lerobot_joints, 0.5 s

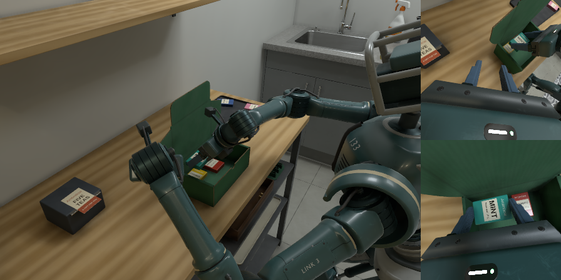R joints 93 -15 -79 71 -132 94 80, 523 166 984, 66 2 -75, 2 -100 -1, 77. L joints 58 62 -14 91 -82 96 -27, 499 366 1071, 46 -55 -69, -76 -65 1, 40. Torso joints 295. Base. Camera 77 798 1558, 45 -70 -55, -84 -54 0
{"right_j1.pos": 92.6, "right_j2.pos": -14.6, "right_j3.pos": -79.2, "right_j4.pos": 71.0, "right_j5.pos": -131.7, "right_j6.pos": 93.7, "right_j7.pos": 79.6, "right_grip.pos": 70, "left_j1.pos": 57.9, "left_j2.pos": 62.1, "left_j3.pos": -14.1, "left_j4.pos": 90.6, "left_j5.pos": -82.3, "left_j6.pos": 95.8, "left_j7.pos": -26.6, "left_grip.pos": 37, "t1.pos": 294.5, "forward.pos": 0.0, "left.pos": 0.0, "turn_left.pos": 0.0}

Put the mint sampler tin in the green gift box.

{"right_j1.pos": 87.0, "right_j2.pos": -14.2, "right_j3.pos": -84.3, "right_j4.pos": 68.6, "right_j5.pos": -135.5, "right_j6.pos": 87.3, "right_j7.pos": 80.7, "right_grip.pos": 61, "left_j1.pos": 57.9, "left_j2.pos": 62.1, "left_j3.pos": -14.1, "left_j4.pos": 90.6, "left_j5.pos": -82.3, "left_j6.pos": 95.8, "left_j7.pos": -26.6, "left_grip.pos": 37, "t1.pos": 294.6, "forward.pos": -0.2, "left.pos": 0.1, "turn_left.pos": 0.0}
